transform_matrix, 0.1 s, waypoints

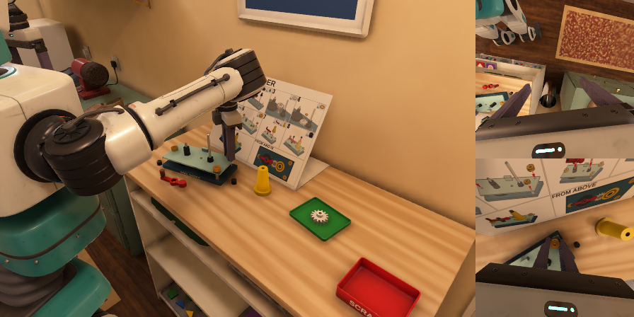R 566 -184 902, 0 0 -100, -67 -74 0, 22. L 362 369 1133, 0 0 -100, 0 100 0, 128. Base. Camera -193 -625 1454, 74 40 -54, 46 -89 -3
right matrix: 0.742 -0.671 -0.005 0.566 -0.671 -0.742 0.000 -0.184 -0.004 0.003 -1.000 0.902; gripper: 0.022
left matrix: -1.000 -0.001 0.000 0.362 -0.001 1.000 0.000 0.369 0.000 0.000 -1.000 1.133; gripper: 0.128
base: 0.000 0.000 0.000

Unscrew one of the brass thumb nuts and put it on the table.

right matrix: 1.000 -0.018 -0.001 0.566 -0.018 -1.000 0.001 -0.184 -0.001 -0.001 -1.000 0.902; gripper: 0.000
left matrix: -1.000 -0.001 0.000 0.362 -0.001 1.000 0.000 0.370 0.000 0.000 -1.000 1.133
base: 0.000 0.000 0.001
